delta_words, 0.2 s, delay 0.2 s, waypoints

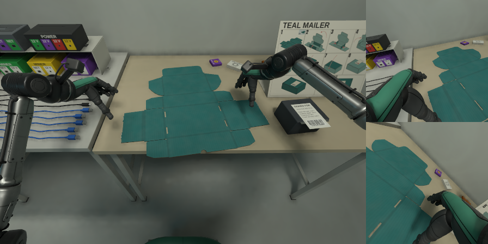R 240 417 492, 0 100 -5, -20 4 98, 96, tips 15 -12 123, 21 106 124, 4 106 125, -13 107 122, -28 104 102. L -235 372 396, 46 89 9, 16 2 -99, 96, tips 15 12 123, 21 -106 124, 4 -106 125, -13 -107 122, -28 -104 102. Base. Head 0 42. Camera 1279, 0 77 64, 100 0 0

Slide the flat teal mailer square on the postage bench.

R right 29 down 23 away 9 ccw 2t500500500m500500500r500500500 L right 37 down 30 away 25 tipaway 1 ccw 3 tipright 9 B500500500 E501500
